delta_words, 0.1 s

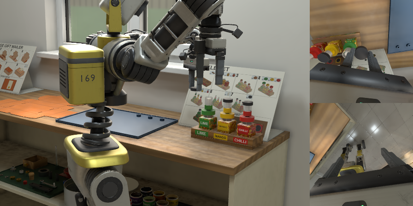R 166 247 1422, 0 100 0, 37 0 -93, 110. L 167 370 1893, -1 100 0, -55 0 84, 38. Base. Camera 1427, 0 23 97, 100 -1 0

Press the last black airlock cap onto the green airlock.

R right 0 tipaway 0 L right 42 up 6 near 13 tipaway 0 close 12 B500500500
